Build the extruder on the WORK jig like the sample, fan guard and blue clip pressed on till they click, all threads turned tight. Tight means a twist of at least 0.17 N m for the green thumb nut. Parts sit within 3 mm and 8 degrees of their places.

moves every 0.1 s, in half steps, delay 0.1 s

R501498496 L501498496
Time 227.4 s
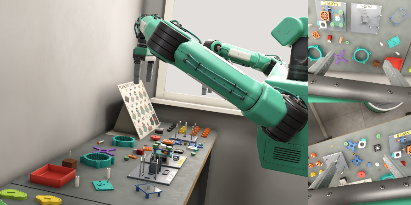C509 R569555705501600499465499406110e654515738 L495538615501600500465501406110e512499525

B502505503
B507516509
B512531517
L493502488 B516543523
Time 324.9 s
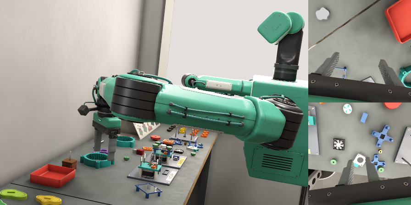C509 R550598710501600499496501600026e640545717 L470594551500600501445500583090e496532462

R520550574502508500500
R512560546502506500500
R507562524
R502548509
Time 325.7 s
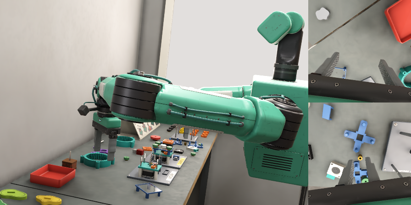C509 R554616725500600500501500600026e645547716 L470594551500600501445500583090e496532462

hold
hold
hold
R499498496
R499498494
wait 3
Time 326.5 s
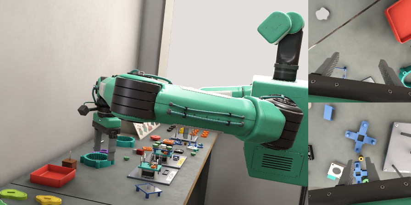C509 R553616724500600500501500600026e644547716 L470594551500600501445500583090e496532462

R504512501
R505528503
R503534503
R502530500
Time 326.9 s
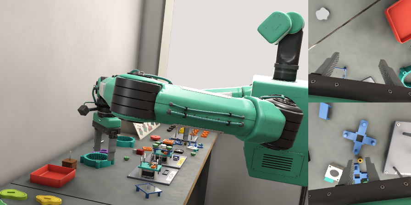C509 R554620725501600500501500600026e644547716 L470594551500600501445500583090e496532462

R500516498
hold
hold
R503496497500500500483
hold
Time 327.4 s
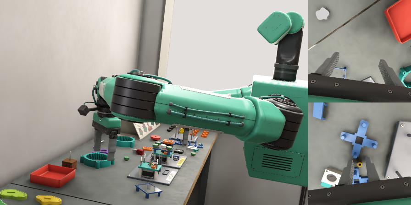C509 R554623725500600500501500600026e643547717 L470594551500600501445500583090e496532462

hold
hold
hold
hold
R500472498
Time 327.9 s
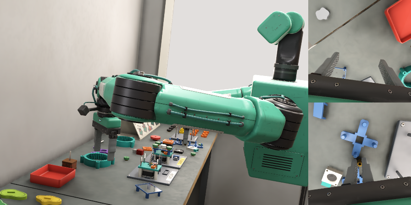C509 R554623725501600500501500600010e644547717 L470594551500600501445500583090e496532462

R501444496
R497420485500502500500
R495408470
R486410447500502500500
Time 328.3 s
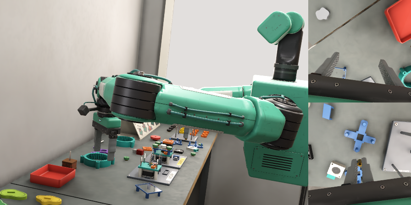C509 R554614724500600499501501600010e645547716 L470594551500600501445500583090e496532462

R478424425500504500500
R470442407500504500500
R467460396500506500500
R466474389500506500500
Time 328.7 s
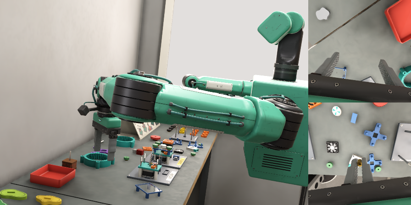C509 R549597709500600500504500600010e641545717 L470594551500600501445500583090e496532462

R465482385500506500500e426476508
R464488381498506500500e418472508
R463494378498506500500e405466503
R465498379500506500500
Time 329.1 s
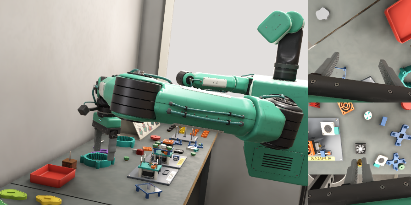C509 R540593685500600500508500600010e626540719 L470594551500600501445500583090e496531462

R462498380500506500500
R463498378498506500500
R463498378498506500500e377470473
R463498378500506502500e377470465
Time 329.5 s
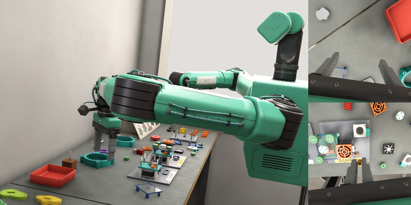C509 R532593660501600500513500599010e603534718 L470594551500600501445500583090e496532462

R463498378500508502500e375470454
R462498380
R463498378498506500500
R463498378498506500500
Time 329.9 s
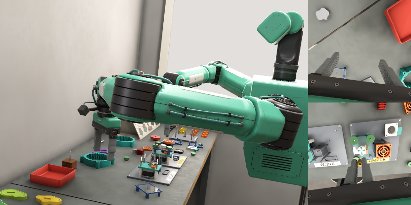C509 R523593634500600500518500598010e577527709 L470594551500600501445500583090e496531462

R462498380500508502500e390482417
R464500383500506502500
R467504388500506502500
R471514405
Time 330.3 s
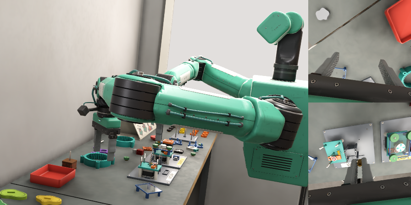C509 R514593609500600500522500597010e553524691 L470594551501600501445500583090e496532462

R478524427498504500500
R488528456
R494526480
R499520494500500502500
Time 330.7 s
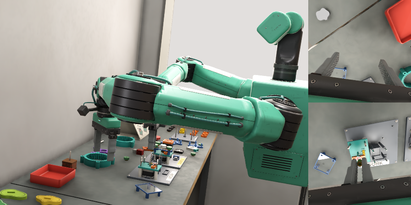C509 R508598592501600500525500597010e540526678 L470594551501600501445500583090e496532462

R502514499
R502510500
R502506500
hold
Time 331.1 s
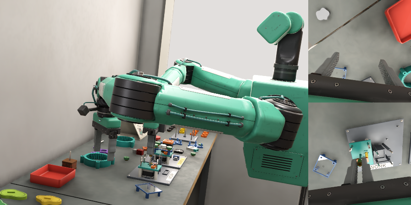C509 R508602591500600500525500597010e539528677 L470594551500600501445500583090e496532462

hold
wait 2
R501498502
R503498505
hold
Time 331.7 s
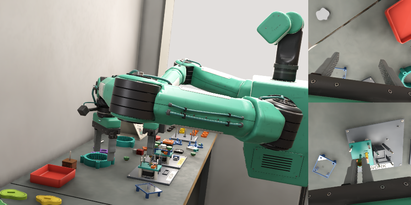C509 R508602592500600499525500597010e539529677 L470594551501600501445500583090e496532462

hold
hold
R502500500
R502502500
R502506499
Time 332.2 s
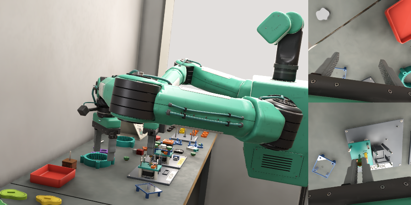C509 R508602592500600500525500597010e539529677 L470594551501600501445500583090e496532462

R502508499
R502508500e499498498
R502508500e499498498
Re498506500
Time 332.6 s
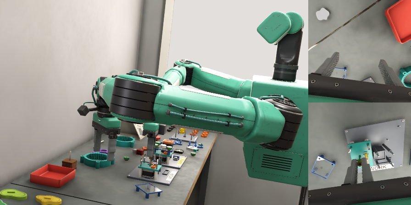C509 R508604592500600499525501597010e539529677 L470594551501600501445500583090e496532462

hold
hold
hold
hold
hold
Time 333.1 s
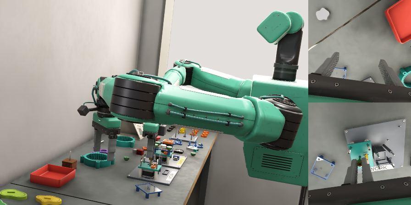C509 R508605592500600499525500597010e538529677 L470594551501600501445500583090e496531462

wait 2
R502512500
R502524500
R502528500
R502524500
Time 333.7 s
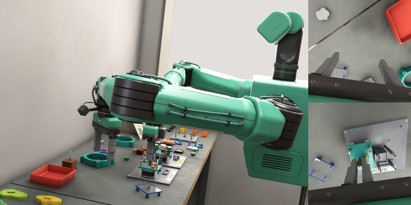C509 R508608592500600500525500597010e538531677 L470594551500600501445500583090e496531462

R502514500
hold
hold
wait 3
R502498500500500500506
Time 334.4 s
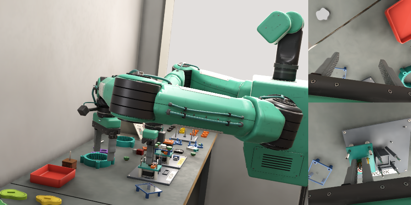C509 R508611592500600500525500597010e538533677 L470594551500600501445500583090e496531462

hold
R502496500 L504496501
R502476500 L512480501
R504448501500500500520 L524460502
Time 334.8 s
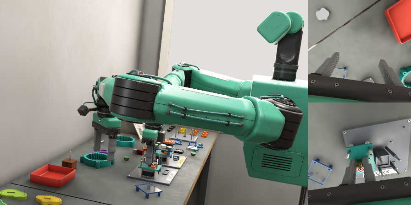C509 R508611592500600500525500597016e538533677 L470594551501600501445500583090e496531462

R508422508500492502500 L558458505
R513408522500478500500e528452523 L594472510
R522412546500452500500 L612494514e501488502
R533428569500424500500 L612514514e498494510
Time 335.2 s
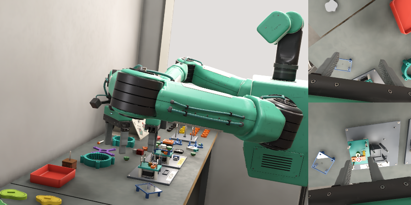C509 R509596594500600499518501598036e541525679 L482587552500600501445499583090e497528460

R541454588500408500500 L602536513e493508513
R543476596502400500500 L586552512
R543490596502396500500 L564564507
R543496596502394500500 L544570504
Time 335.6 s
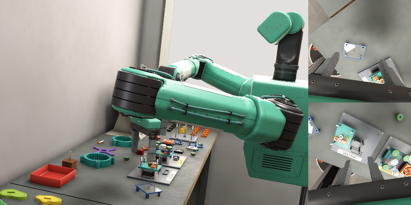C509 R517585611500600499456501590036e556523695 L503594554500600500445500583090e496529462

R545498597502392499500e595526567 L526572502
R545500597500394498500e601524560 L514566501
R545500597500394500500e605526551 L507548497
R546500595502394500500e606528545 L502530499
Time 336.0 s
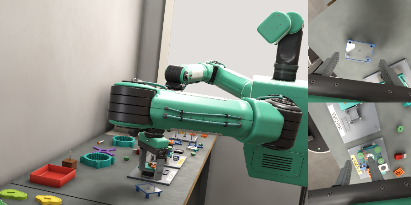C509 R527585632500600499406500533036e577529709 L509609555500600500445500583090e494537465

R546502595502394500500e605530535 L500514498
R541508588502400500500e600528527
R533528569502420500500
R522546546500446498500
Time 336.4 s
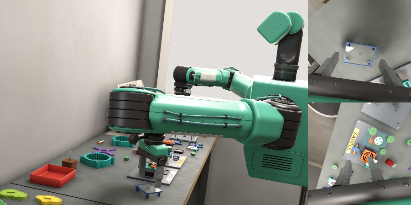C509 R536586652500600499409500459036e601535718 L509613555500600500445500583090e494539465

R511546523500472498500
R503530507502490500500
R501514496
L502498499
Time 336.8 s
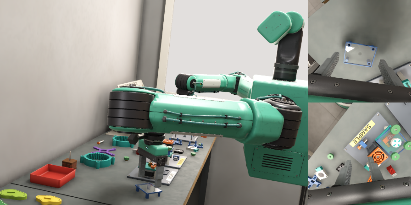C509 R539595659500600499422500437036e609540719 L509613555500600500445500583090e494539465

R502498499500500500500
hold
hold
hold
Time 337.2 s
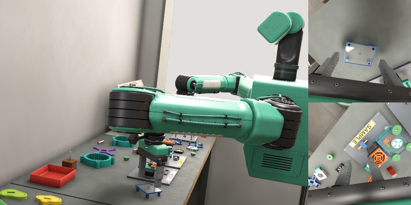C509 R540596659500600500423500437036e609540719 L509613555500600500445500583090e494539466

hold
R501498496
R499498494
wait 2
R502498499
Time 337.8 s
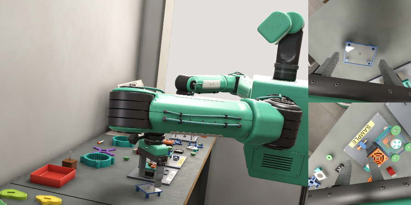C509 R539596658500600500423500437036e608540719 L509613555500600500445500583090e494539466

hold
L502506499
L502522499
L500534498
L500534498
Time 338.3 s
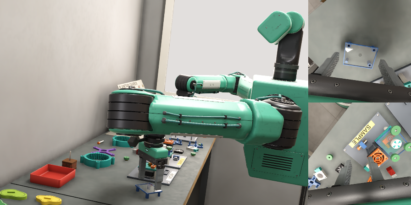C509 R539596658500600500423500437036e609540719 L509617555500600500445500583090e493541466

L502526500
hold
L502502499
L501498496500500500481
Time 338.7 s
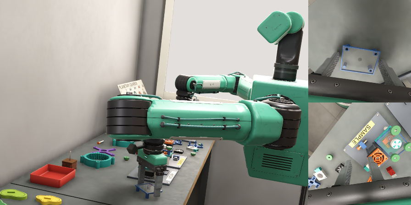C509 R539596658500600500423500437036e609540719 L509621555500600500445500583090e493544467

hold
hold
hold
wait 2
L502476499e500478500
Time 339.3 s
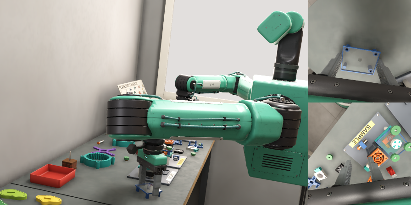C509 R539596658500600500423500437036e609540719 L509621555500600500445500583075e493544466

L502450500e501466502
L501424506500496500500
L501410513500490500500
L499406531500482500500
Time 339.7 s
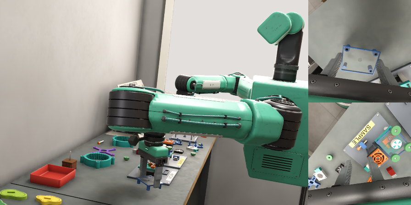C509 R539596658500600500423500437036e609540719 L509612556500600500444500583075e493538466

L501414549500472500500
L500430572500458500500e487454575
L500448590500446500500e485460593
L501470603500440500500e486474606
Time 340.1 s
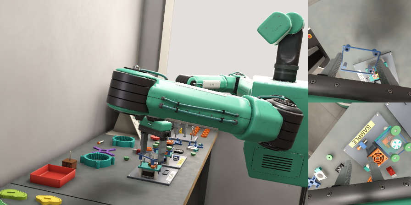C509 R539596658500600500423500437036e609540719 L509594566500600500428500569075e492528476

L501492603502440500500e491488609
L501512582502450500500
L501526556502464500500
L500530527502480500500
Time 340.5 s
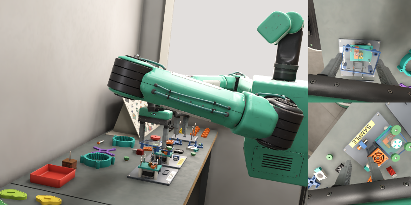C509 R539596658500600500423500437036e608540719 L509591587501600499406501534075e490524497

L500526510
L502520500500498500500
L502514499
L502508499
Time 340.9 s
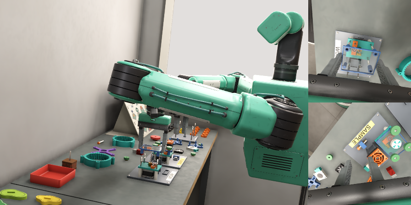C509 R539596658500600500423500437036e608540719 L509597591501600500403501525075e489528502

L501504496
L501502496
hold
hold
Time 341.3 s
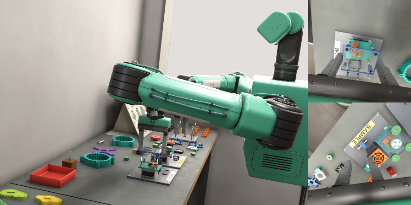C509 R539596658500600500423500437036e609540719 L509599591501600500403501524075e489529502

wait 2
L502498499
L502502499
L502506499
L502510499
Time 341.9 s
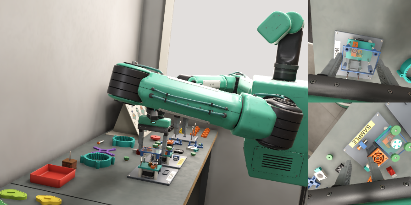C509 R539596658500600500423500437036e609540719 L509599591501600500403501525075e489529502

L500508498
L500504498
hold
hold
L502514499
